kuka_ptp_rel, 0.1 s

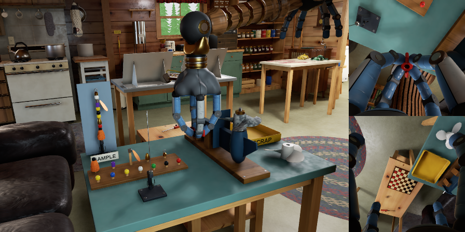R joints 14 89 -79 83 88 -101 -21, 717 55 423, 0 0 -100, 0 100 0, 195, tips 0 -110 179, 109 0 179, 0 109 179, -109 0 179. L joints -14 82 113 130 -69 -79 64, 355 537 172, 0 0 -100, 100 7 0, 17, tips 0 18 178, 18 0 178, 0 -18 179, -18 0 178. Torso joints 415. Camera -388 604 439, 96 0 -29, -1 -100 -3

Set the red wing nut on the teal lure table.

L: PTP_REL {A1 0.05, A2 -2.15, A3 1.57, A4 -1.55, A5 2.42, A6 0.30, A7 -2.98}
L: GRIP(2.1)
